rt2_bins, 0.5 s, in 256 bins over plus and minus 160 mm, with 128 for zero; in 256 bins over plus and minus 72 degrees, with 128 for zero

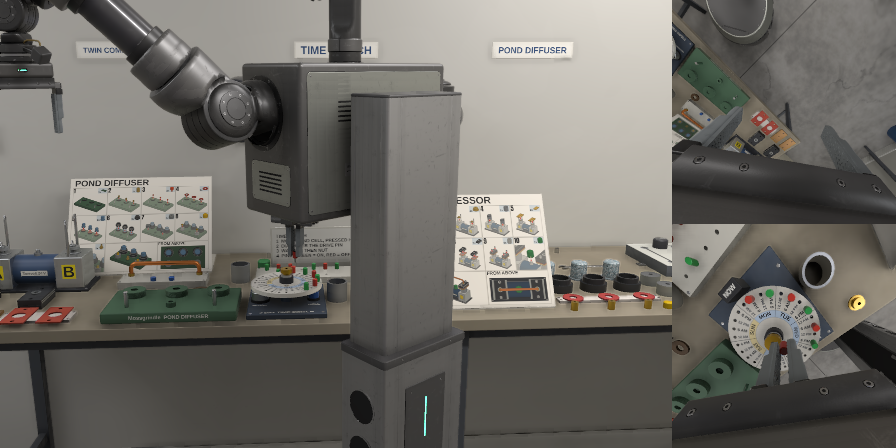R 370 -112 144, 0 0 -100, -90 -43 0, 11. L 417 477 480, 0 0 -100, 0 100 0, 110. Base. Camera -899 822 587, 74 -63 -23, -64 -77 0

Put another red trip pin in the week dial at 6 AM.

0 90 161 97 128 127 133 255 128 128 128 128 128 128 0 128 128 128
